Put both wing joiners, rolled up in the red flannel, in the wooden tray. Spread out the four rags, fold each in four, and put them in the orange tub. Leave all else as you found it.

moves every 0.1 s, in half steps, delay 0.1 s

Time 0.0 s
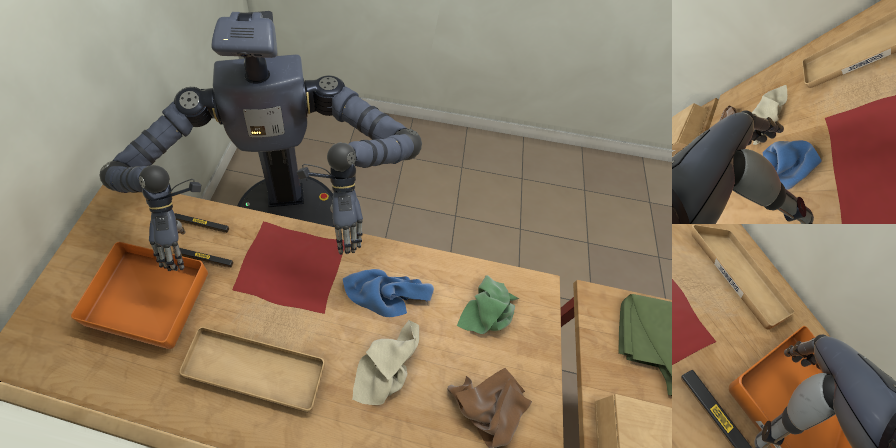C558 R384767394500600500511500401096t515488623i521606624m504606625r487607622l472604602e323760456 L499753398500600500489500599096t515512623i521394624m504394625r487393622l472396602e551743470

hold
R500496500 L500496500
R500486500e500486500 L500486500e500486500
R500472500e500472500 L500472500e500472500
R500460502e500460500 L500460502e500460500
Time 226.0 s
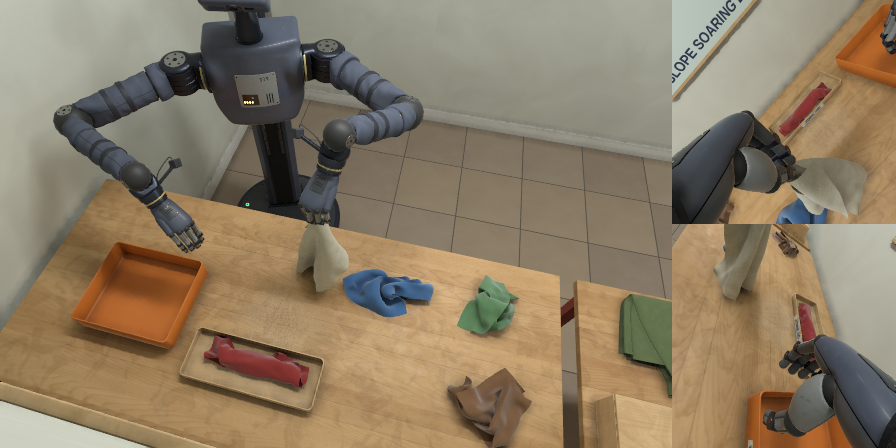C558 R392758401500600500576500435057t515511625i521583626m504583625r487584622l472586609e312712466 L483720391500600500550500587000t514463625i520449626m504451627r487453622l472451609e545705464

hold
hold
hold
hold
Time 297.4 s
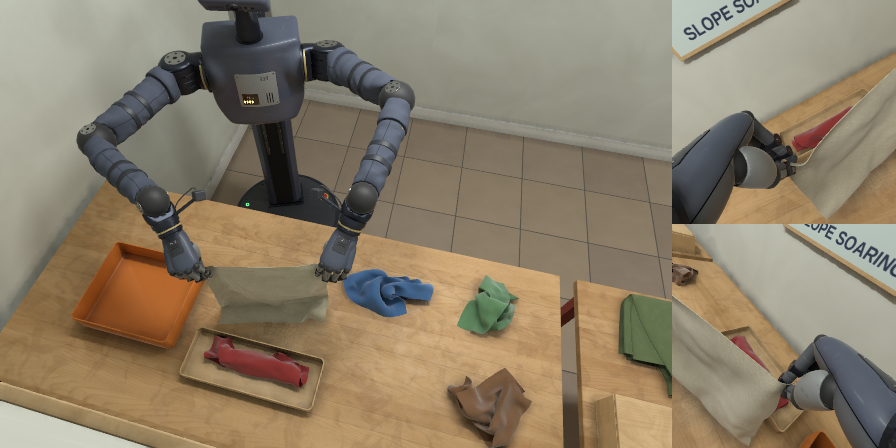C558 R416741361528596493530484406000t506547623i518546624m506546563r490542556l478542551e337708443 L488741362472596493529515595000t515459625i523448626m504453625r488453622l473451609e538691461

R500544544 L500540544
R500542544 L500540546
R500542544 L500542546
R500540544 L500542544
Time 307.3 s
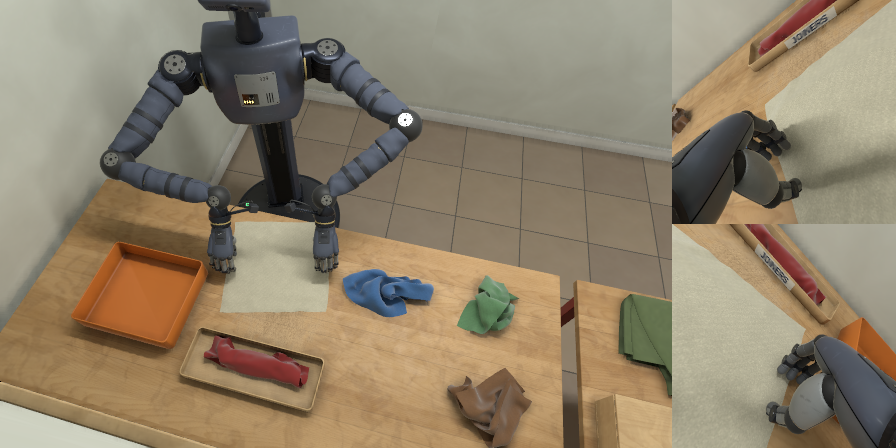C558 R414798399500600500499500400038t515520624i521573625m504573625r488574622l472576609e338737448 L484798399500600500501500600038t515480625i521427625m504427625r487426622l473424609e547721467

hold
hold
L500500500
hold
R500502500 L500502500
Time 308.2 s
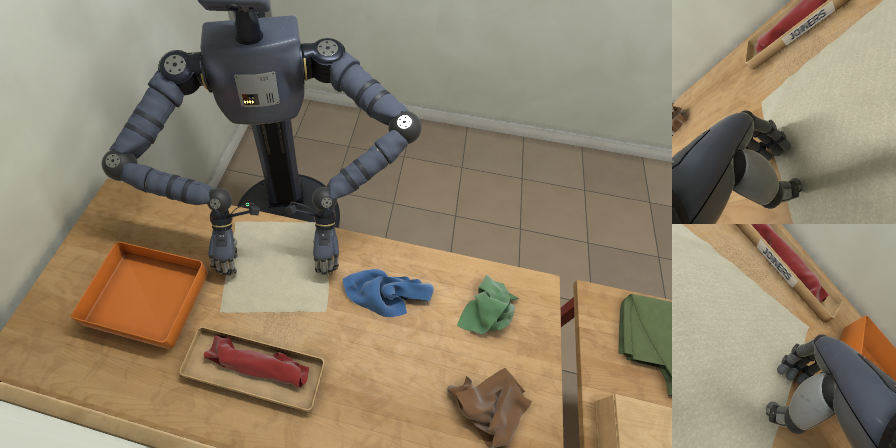C558 R414801399500600500499500400038t515520624i521573625m504573625r488574622l472576609e338738448 L484801399500600499501501600038t515480625i521427625m504427625r487426622l473424609e547722467

hold
R500504502 L500504500
hold
Rt500500501 Lt501499500
R500504500
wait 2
Rt500504500i500496500m500497500r500496500l500495500 L500504500t501495500i500504500m500504500r500505500l500504500
Rt500505500m500496500r500495500l500494500 Lt500494500i500505500m500505500
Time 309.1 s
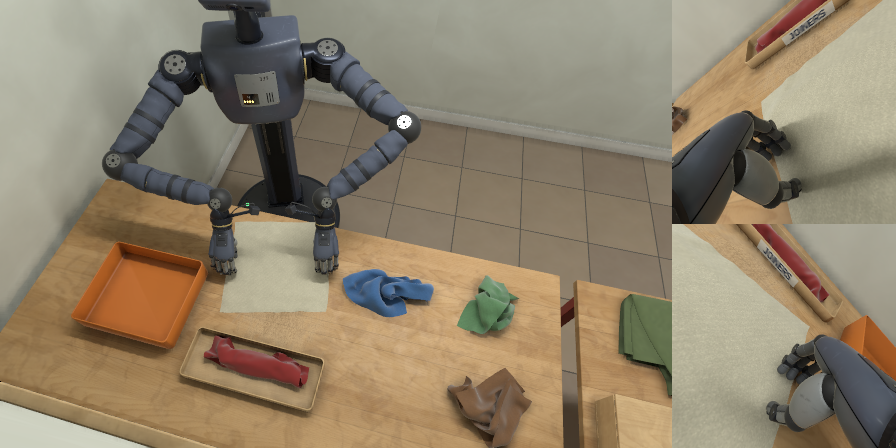C558 R414801400500600500499500400037t515521625i521573625m504573625r488574622l472576609e338738448 L484801399500600499501501600038t515480625i521427625m504427625r487426622l473424609e547723467

Rt500505500i500495500m500496500r500495500l500494500 L500506500i500505500m500505500r500506500l500504500
R498506498t500506499i500495500m500496500r500495500l500495500 Lt500495500i500505500m500505500r500506500l500505500
Rt500506499i500495500m500496500r500495500l500495500 Lt500495500i500505500m500505500r500506500l500505500
Rt500505500i500495500m500496500r500495500l500495500 Lt501494500i500505500m500505500r500506500l500505500
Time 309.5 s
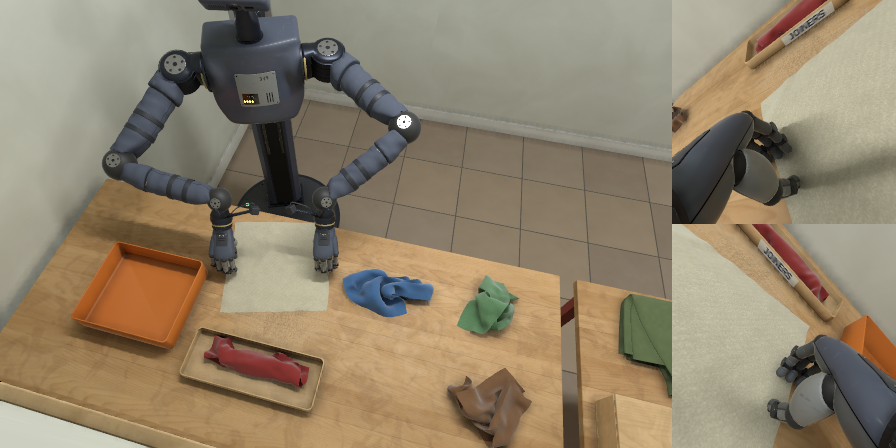C558 R414801400500600500499500400028t515525625i521568625m504568625r488568622l472569609e338738448 L484801400500600499501501600028t514476625i521433625m504432625r487433622l473429609e547723467

Ri500495500m500496500r500495500l501495500 Lt501493500i500505500m500505500r500506500l500505500
Rt500504500i500495500m500496500r500495500l501495500 Lt501493500i500505500m500505500r500506500l500505500
Rt500505500i500495500m500496500r500495500l500495500 Lt501492499i500506500m500505500r500506500l500505500
R500508498t500505500i500495500m499496500r500495500l500495500 L502506498t500492499i500506500m500505500r500506500l500506500
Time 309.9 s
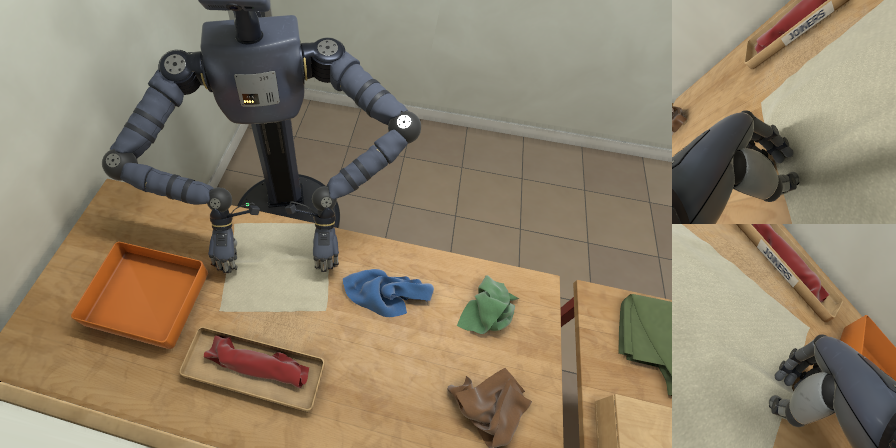C558 R414801400500600500499500400018t515529625i521562625m505563625r488561622l473562609e338738448 L484801400500600500501500600017t515471625i521439626m504439626r487441622l472436609e547723467

Rt500505500i500495500m499496500r500495500l500495500 Lt500493499i500506500m500505500r500506500l500506500
Rt501506500i500494500m500496501r500495500l500495500 Lt500494500i500506500m500506500r500506499l500506500
Rt501506500i500494500m500496501r500495500l500495500 Lt500494500i500507500m500506500r500506499l500506500
R498506498t501507500i500494500m500495500r500495500l500495500 Lt500494499i500508498m500506499l500506500
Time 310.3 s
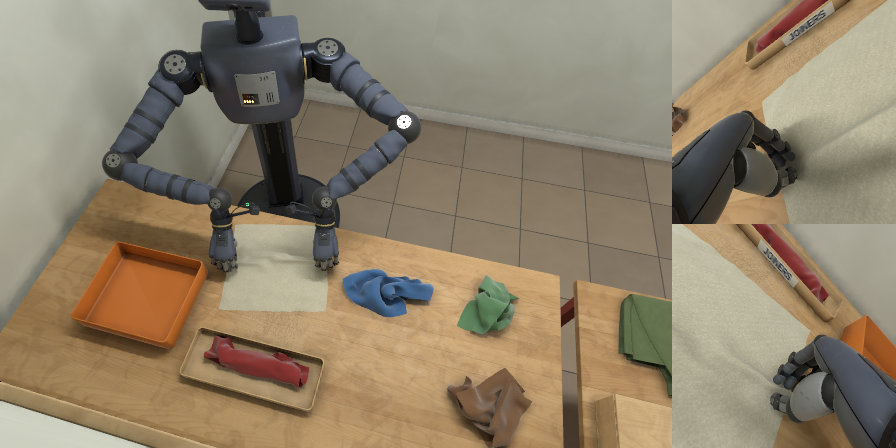C558 R415801400500600500499500400009t514533625i521556626m504558625r488555622l472556609e338738448 L484801399500600499501501600005t515465625i521445626m504445626r487449622l472443609e547723467

Rt501507500i500493499m500494500r500495500l500495500 Lt500492500i500508498m500506500l500506500
Rt500508499m500494499r500495500
Rt500505499m500494499 L502508500t500492499m500503500
Rt500507498m500498499 Lt501493498i499504499
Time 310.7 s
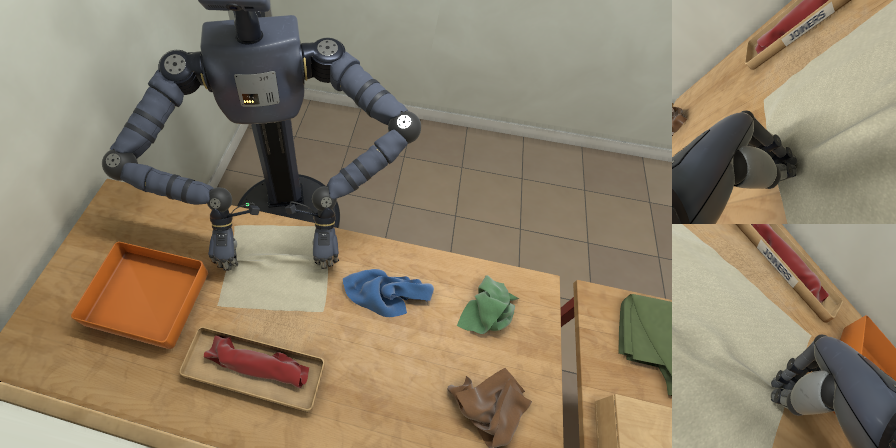C558 R414800400500600500499500400000t515537626i522551626m504552626r488549622l472550609e338738448 L484801399500600499501501600000t515461626i522451625m504452626r487453621l472451610e547723467

R498508500t501513496i499493498m501497499 Lt501486495i498507497m500504498
Rt502518494i498491497m501496498 L502506498t502481494i498510496m500505498
Rt502520493i498489496 Lt502480493i499510496m500505497
Rm500495497
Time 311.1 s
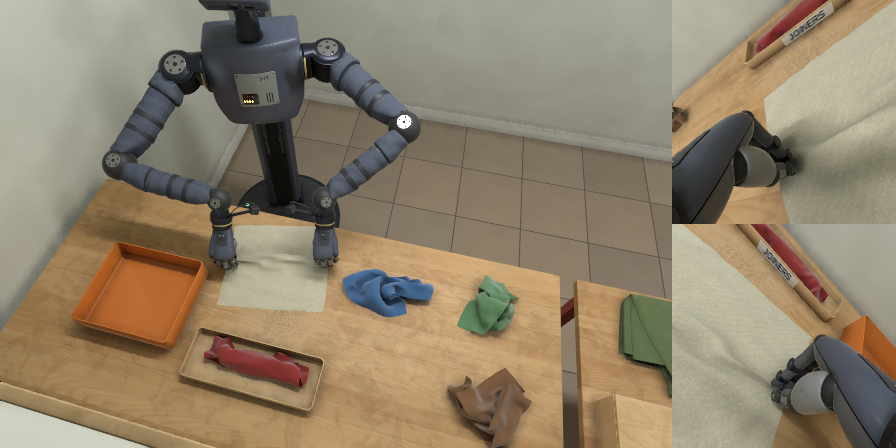C558 R414800400500600500499500400000t515538626i521551626m504551626r488547622l472549609e338738448 L484801400500600499501501600000t514459626i521452625m504454625r487453621l472451610e547723467

Lm501503498
L502508500
hold
hold
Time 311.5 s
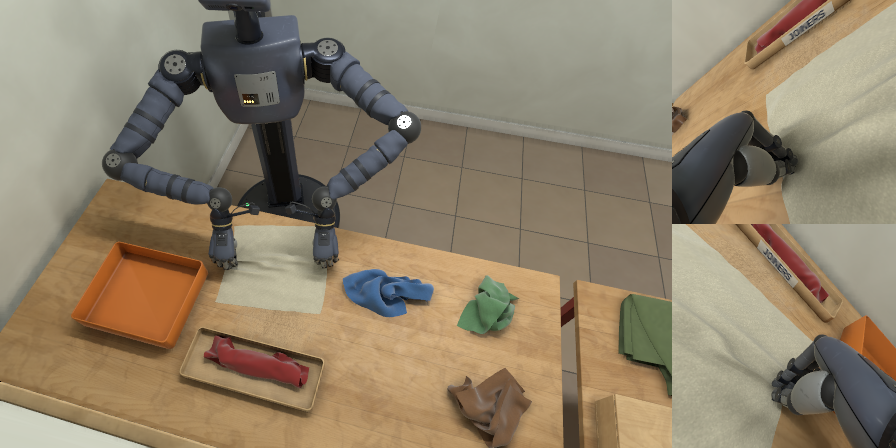C558 R414800400500600500499500400000t514538625i521551626m504550625r488547622l472549609e338738448 L484801400500600499501501600000t514457625i523452625m504454625r487453621l472451610e547723467

L502506498
hold
hold
hold
L502508498
hold
hold
L502506498
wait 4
R498502498 L502500500
R498494498 L502494500
R498484498 L500484498
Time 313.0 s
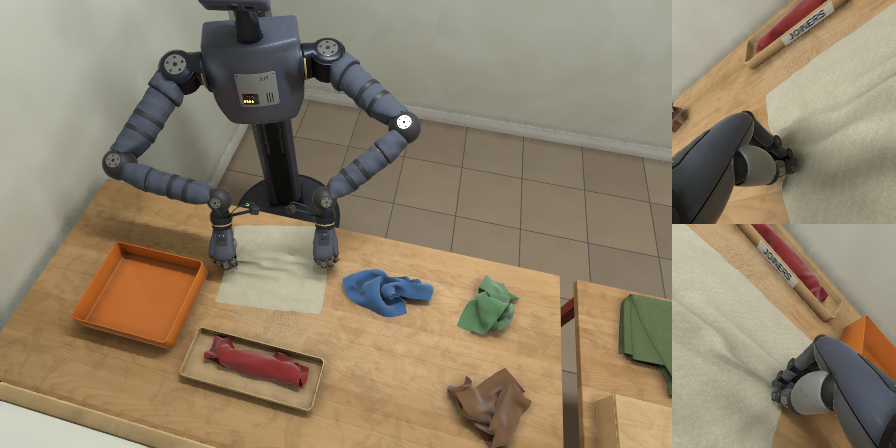C558 R414800400500600500499500400000t514538625i521551626m504550625r488547622l472549609e338738448 L484801400500600500501500600000t514457625i523452625m504454625r487453621l472451610e547723467

R500476500 L500474498500498502500
R500472500 L500470500i497509496
R500474500 L502472500
R500480500 L502480500t501499499i498498500m500496500r500496500l500497500
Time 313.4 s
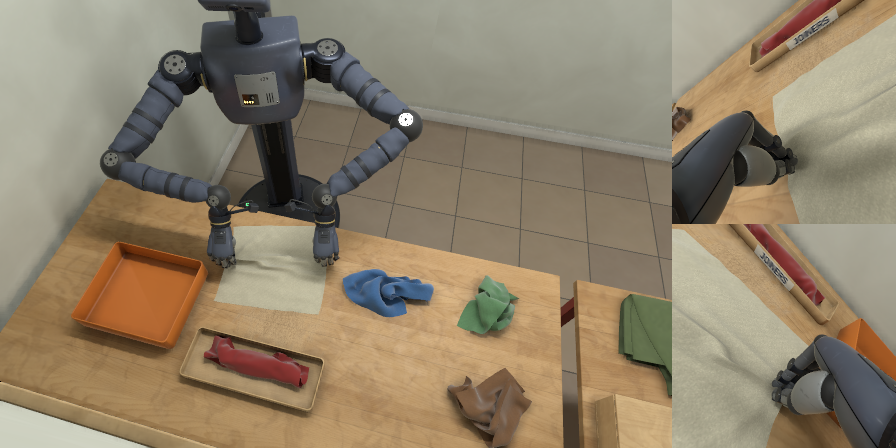C558 R414796399500600500499500400000t514539625i521551626m504550625r488547622l472549609e337736448 L484796399499600500501500600000t514457625i523452625m504454625r487453621l472451610e548721468

R500488500502498500500 L500488500t501500499l500496500
R500494500 L500494500
R500498500500500500500 Lt501496499i500499500
Lt502494499i500499500
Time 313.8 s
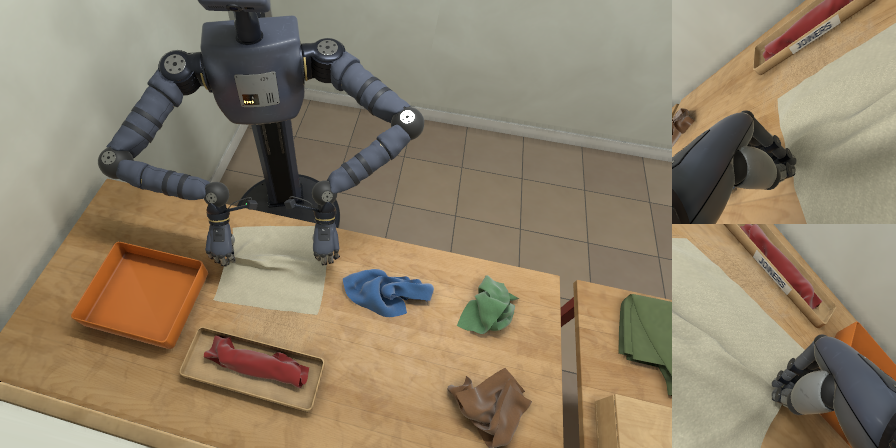C558 R414793399500600501500501400000t514539625i521551626m504550625r488547622l472549609e337735448 L484793399499600500500500600000t514460625i521451625m504450625r487449621l472448610e548719468

R500500500
Lt502496498
L498500500
Li501498500
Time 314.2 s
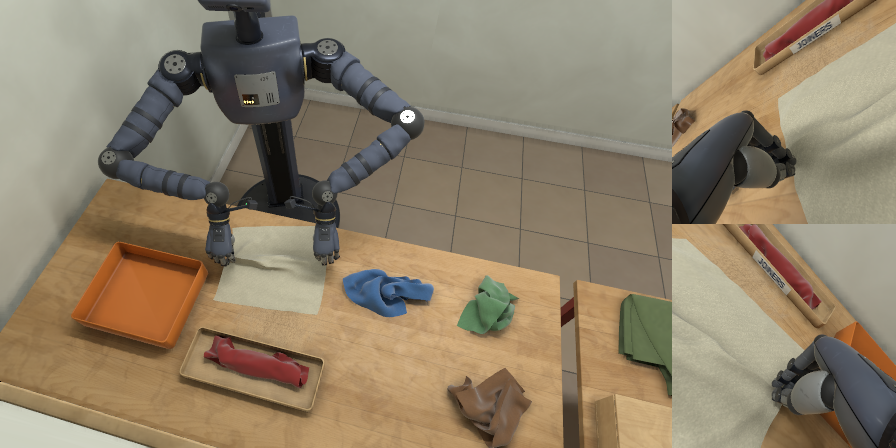C558 R414793399500600500500500400000t514539625i521551626m504550625r488547622l472549609e337735448 L484793399499600500500500600000t513460625i521451625m504450625r487449621l472447610e548719468

Lt501495499i501499500
Lt501494499m500501500
Lt501495499i500498500
Lt501497499m500501500
Li500497501m500500499
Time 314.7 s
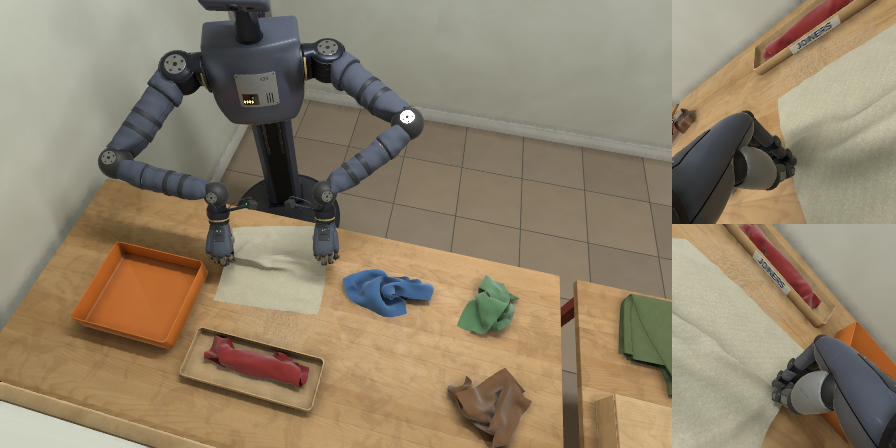C558 R414793399500600500500500400000t514539625i521551626m504550625r488547622l472549609e337735448 L484793399499600500500500600000t513460625i521452625m504450625r487449621l472447610e548719468

Lm500500499
Lt501496499i500498500
Lt501495498m500501500
Li500500499
hold
hold
hold
Li501498500
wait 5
Lt501496499
hold
hold
Li500497500
L500500500t501497499i501496501m500499500l500499500
L498504498502502498500t501506501i502487503m500490502r499491502l498491502
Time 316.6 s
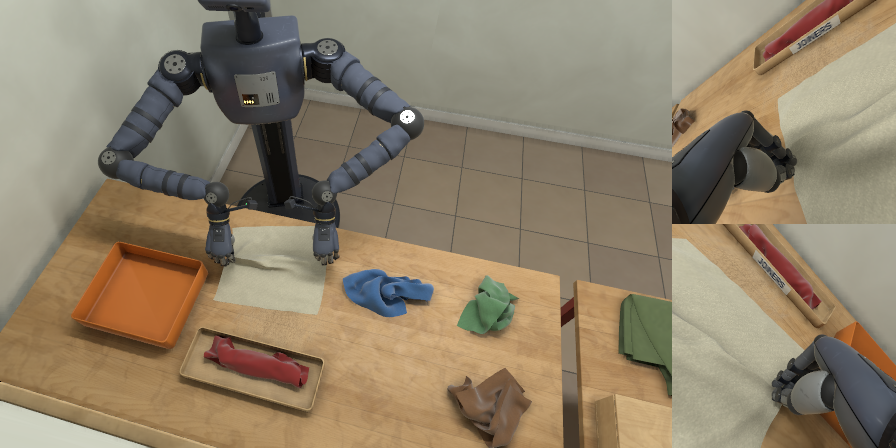C558 R414793399500600500500500400000t514539625i521551626m504550625r488547622l472549609e337735448 L484793399499600500500500600000t513460624i522452625m504450625r487449621l472447610e548719468

L495508494502504498500t501522501i503471503m499476502r500480502l498481502
L491514491500504500500t501531500i501467501m500468500r499470500l500475501
L491516489500506500500i499475498m500477499r501478499l502476498
L493512491i498487497m500488498r501487499
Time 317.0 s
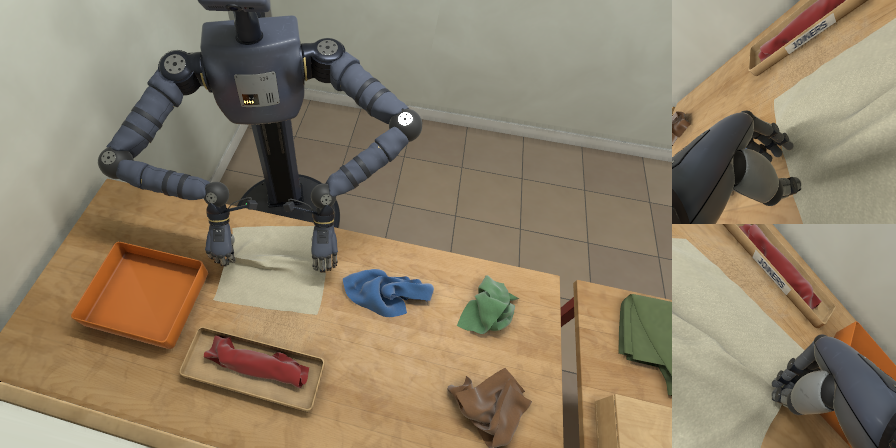C558 R414793399500600500500500400000t514539625i521551626m504550625r488547622l472549609e337735448 L483795398500600500503500600046t514484625i524423628m504423626r486424623l471425612e547720467

L495508494500502500500r501494499l501492498
Lm500499500
Lt501500500i499500500
L500500500i499501500
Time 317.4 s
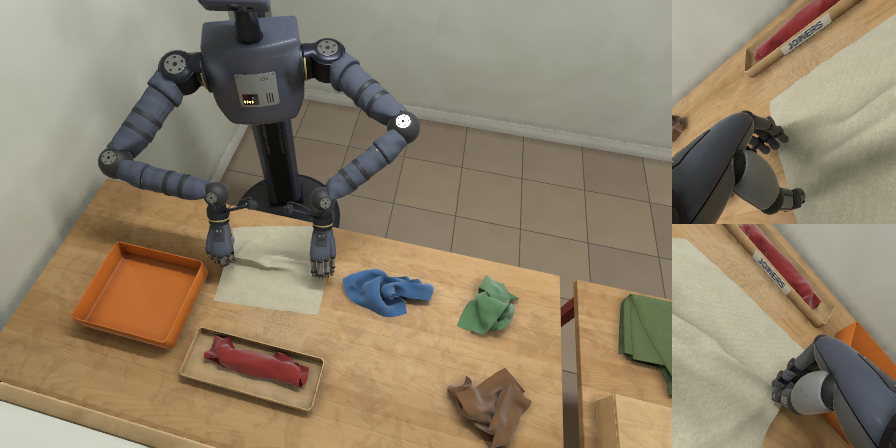C558 R414793399500600500500500400000t514539625i521551626m504550625r488547622l472549609e337735448 L482797397500600500505499600061t515491624i521415625m504416625r488415621l472413609e546721466

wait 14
L500506500
L500514500e496500496
L498516502500502500500
L500514500
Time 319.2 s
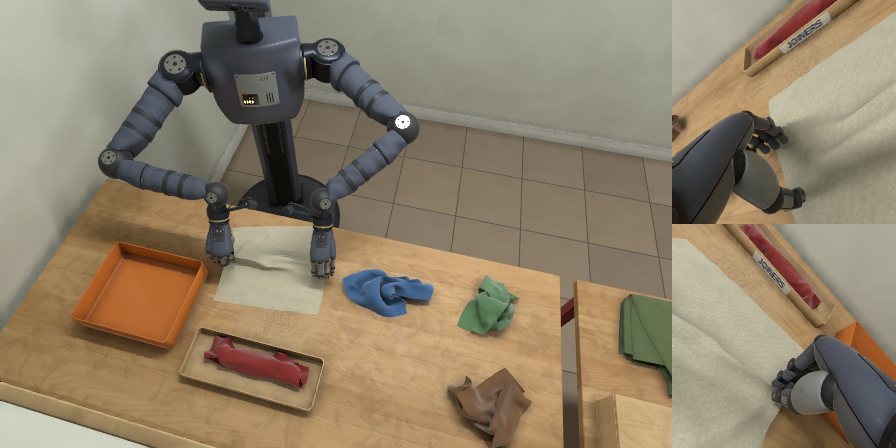C558 R414793399500600500500500400000t514539625i521551626m504550625r488547622l472549609e337735448 L482798397500600501505499600060t515491624i521416625m504416626r488415621l472413609e545721465

L500510500
L500502500498500500500
hold
hold
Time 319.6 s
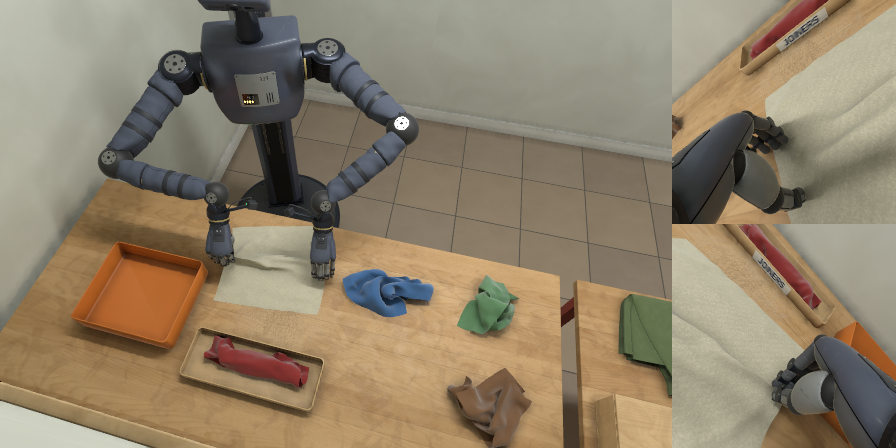C558 R414793399500600500500500400000t514539625i521551626m504550625r488547622l472549609e337735448 L482800396500600500506500600060t515491624i521416625m504416626r488415621l472413609e545722465

L500500500
L500502500
L500504500
L500506500
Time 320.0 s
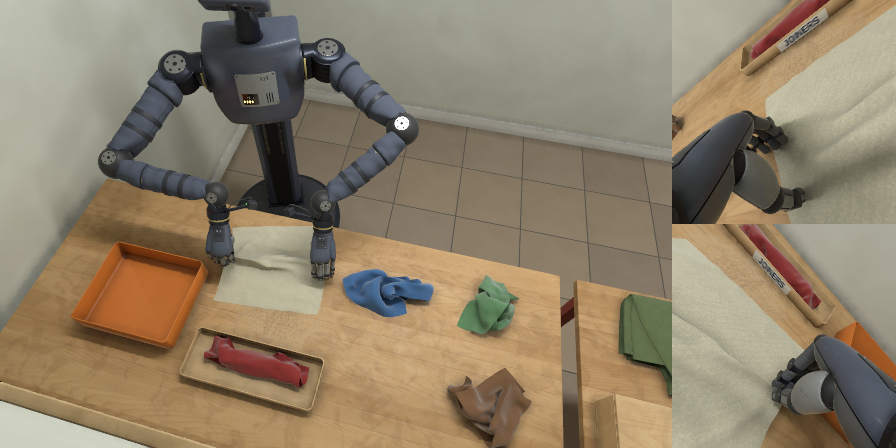C558 R414793399500600500500500400000t514539625i521551626m504550625r488547622l472549609e337735448 L482800397500600500506500600060t515491624i521416625m504416626r488415621l472413609e545722465

L500506500
L500506502
L500506502m500499500
hold
L500508502
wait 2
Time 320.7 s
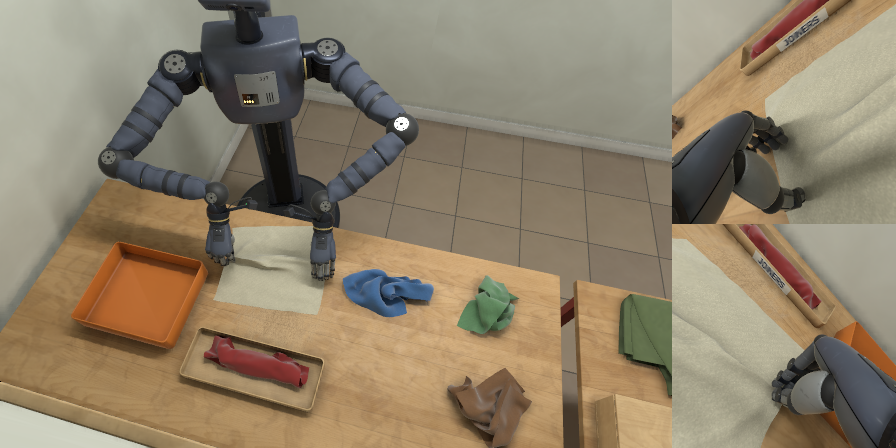C558 R414793399500600500500500400000t514539625i521551626m504550625r488547622l472549609e337735448 L482801396500600499506501600060t515491624i521416625m504416625r488415621l472413609e545723465

Lt500495500i500505500m500504500r500505500l500505500
Lm500505500
Li500505500r500505500l500505500
Lt501495500i500505500m500505500r500505500l500505500
Li500505500m500505500r500505500l500505500
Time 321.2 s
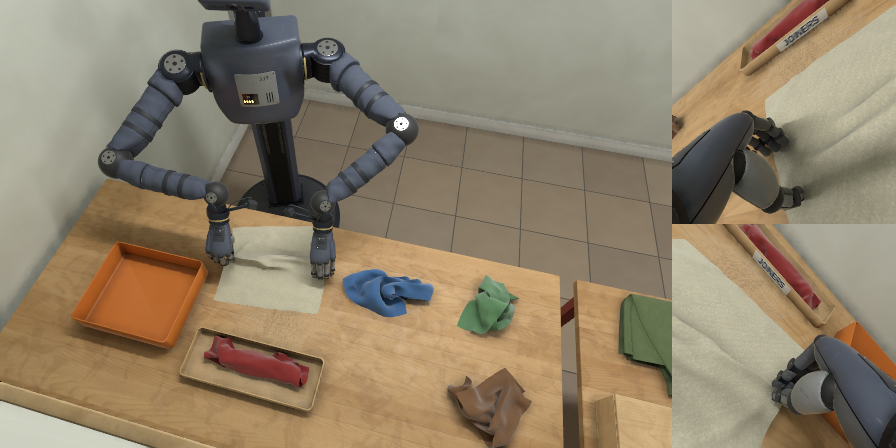C558 R414793399500600500500500400000t514539625i521551626m504550625r488547622l472549609e337735448 L482801396500600499506501600054t514489624i521419625m504420625r488420621l472418609e545723465

Lt501495500i500505500r500505500l500505500
Lt500495500i500505500m500504500r500505500l500505500
Lt500495500i500505500m500504500r500505500l500505500
Lt500495500i500505500m500504500r500505500l500505500
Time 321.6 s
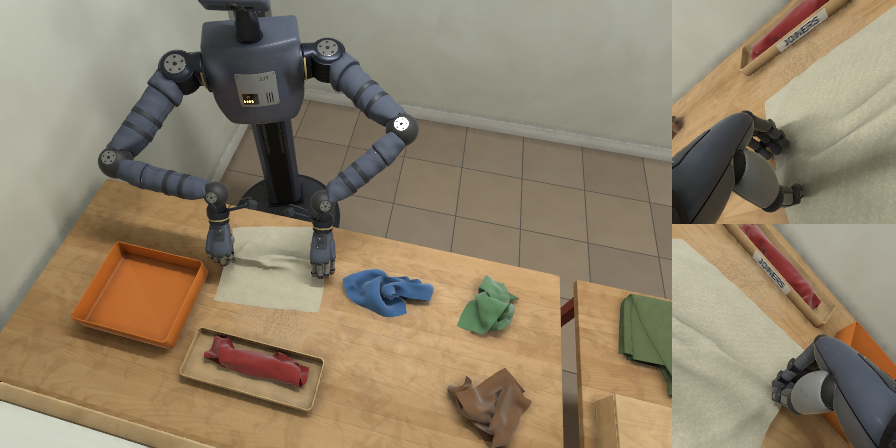C558 R414793399500600500500500400000t514539625i521551626m504550625r488547622l472549609e337735448 L482801396500600499506501600046t515486624i521424625m504425625r488426621l472425609e545723465

Lt501495500i500505500m500504500r500505500l500505500
Lt501495500i500505500m500504500r500505500l500505500
Lt501494500i500506500m500504500r500505500l501505500
Lt500494500i500506500m500504501r500505500l501506500
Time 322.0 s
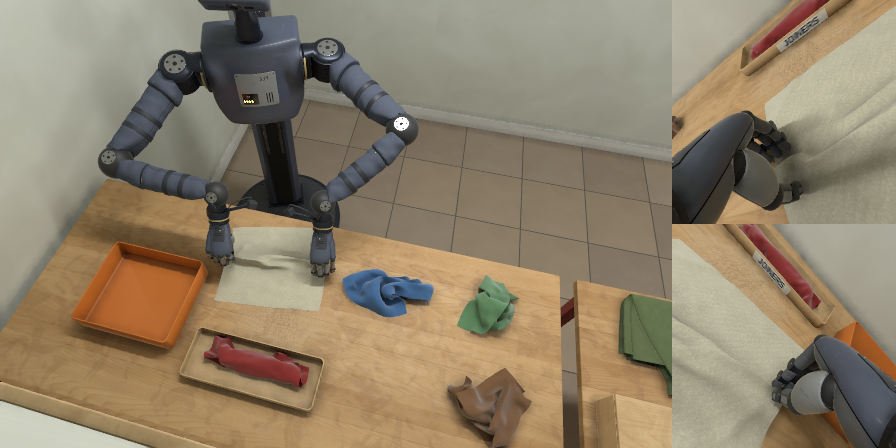C558 R414793399500600500500500400000t514539625i521551626m504550625r488547622l472549609e337735448 L482801396500600499506501600038t515482624i521429626m504430625r488432621l472431609e545723465

Lt500494500i500506500m500504501r500505500l500506500
Lt500494500i500506500m500505500r500505500l500505500
Lt500494500i500506500m500506500r500505500l500505500
L502508502t500493500i500506500m500505500r500505500l500505500
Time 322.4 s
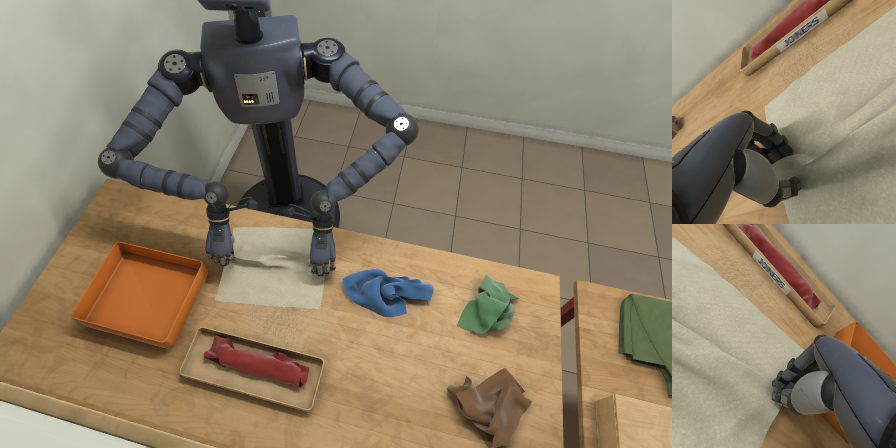C558 R414793399500600500500500400000t514539625i521551626m504550625r488547622l472549609e337735448 L482801396500600499506501600027t515477625i521435626m504436625r488439621l472438609e545723465

Lt500493500i500507500m500505500r500505500l500505500
Lt500492500i500507500m500506500r500505500l500506500
Lt500492500i500507500m500506500r500505500l500506500
Lt501492499i500507499m500506499r500505500l500506500
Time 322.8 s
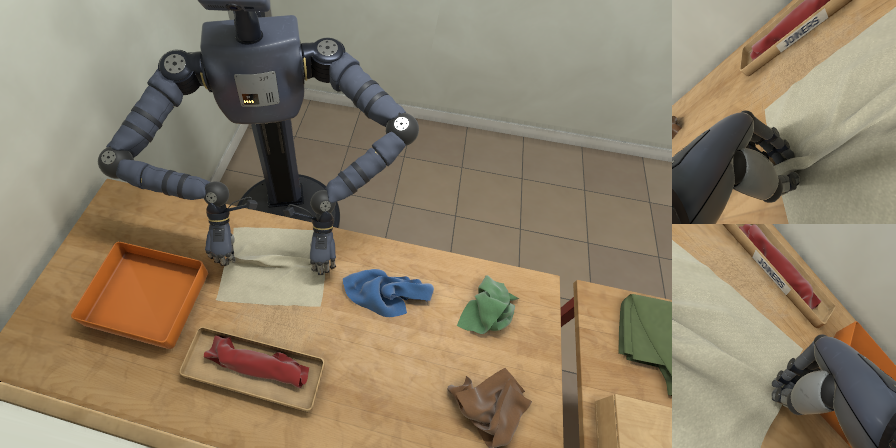C558 R414793399500600500500500400000t514539625i521551626m504550625r488547622l472549609e337735448 L482801396500600499506501600014t514471625i521442626m504443626r488445622l472445609e545723465

Lt501491499i500508499m500506500r500505500
L502508500t501490499i500507498m500505500r500505500
Lm500505500
Lt500491499
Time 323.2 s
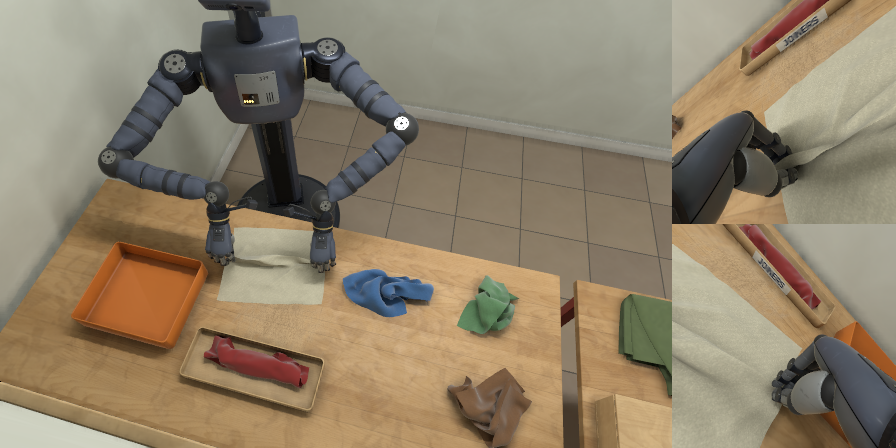C558 R414793400500600500500500400000t514539625i521551626m504550625r488547622l472549609e337735448 L482801397500600500506500600000t515466625i521451625m504450626r487451622l472451610e545723465

Lt500492499i499500500m500501499
L502506500t501488496i499503499m501503498
Lt502482494i499507498m501505498
L502508498t502480493i499509497m501506498
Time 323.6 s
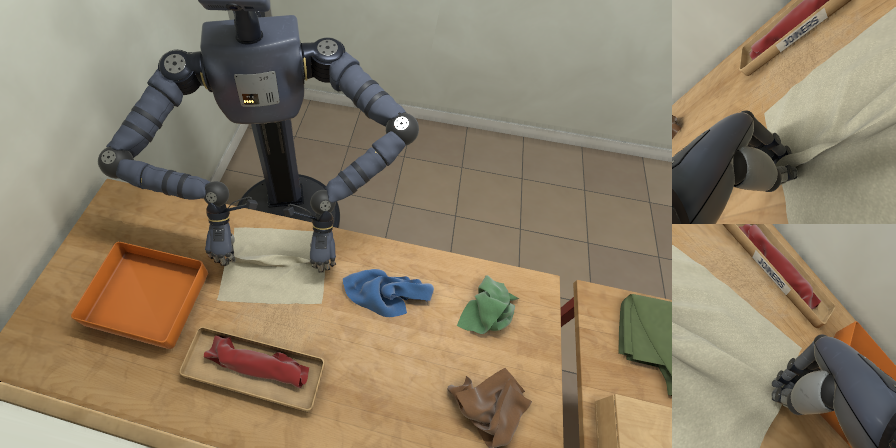C558 R414793400500600500500500400000t514539625i521551626m504550625r488547622l472549609e337735448 L482801397500600500506500600000t515464626i521450626m504451626r488453622l472451609e545723465

hold
Li500509497m500506497
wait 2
Lt502479493
hold
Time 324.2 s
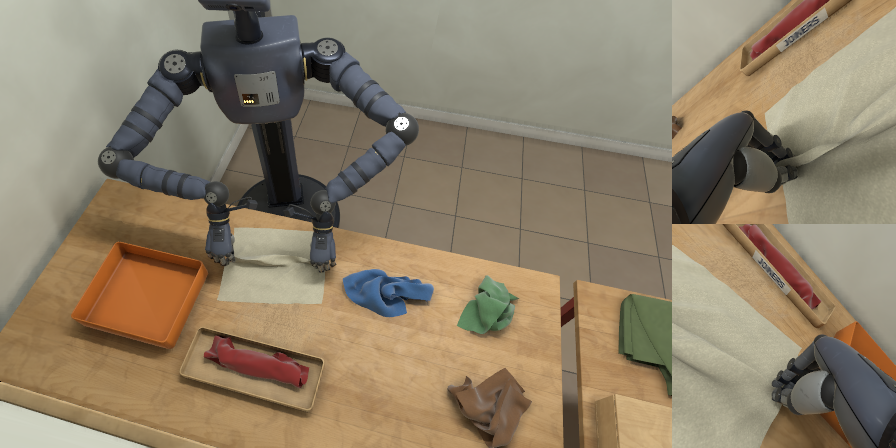C558 R414793399500600500500500400000t514539625i521551626m504550625r488547622l472549609e337735448 L482801396500600500506500600000t515464626i522451625m503452626r488453622l472451609e545723465

hold
hold
hold
L500506502
hold
hold
L500508500
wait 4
L500506502
hold
hold
L500508500
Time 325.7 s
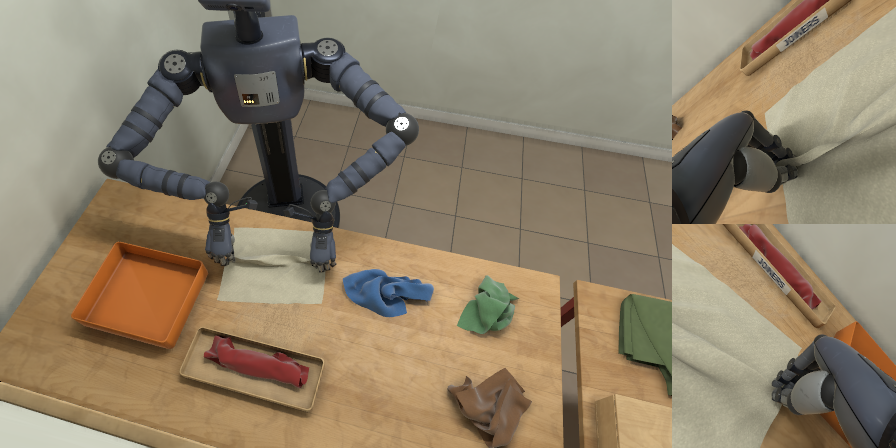C558 R414793399500600500500500400000t514539625i521551626m504550625r488547622l472549609e337735448 L482801396500600500506500600000t515464626i522451625m503452626r488453622l472451609e545723465

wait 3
L500506502
hold
hold
R500498500 L500504502
R500488498 L500492502
